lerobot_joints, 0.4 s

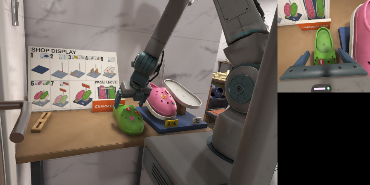R joints -2 29 29 138 59 -29 137, 475 161 888, 54 3 -84, 7 -100 2, 99. Torso joints 525. Camera -249 419 1159, 89 -36 -27, -35 -93 11
{"j1.pos": -2.0, "j2.pos": 28.6, "j3.pos": 29.0, "j4.pos": 138.2, "j5.pos": 58.5, "j6.pos": -29.4, "j7.pos": 137.5, "grip.pos": 90, "t1.pos": 524.6}

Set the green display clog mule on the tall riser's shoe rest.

{"j1.pos": -1.8, "j2.pos": 30.0, "j3.pos": 28.9, "j4.pos": 137.5, "j5.pos": 57.4, "j6.pos": -30.0, "j7.pos": 138.0, "grip.pos": 90, "t1.pos": 524.6}
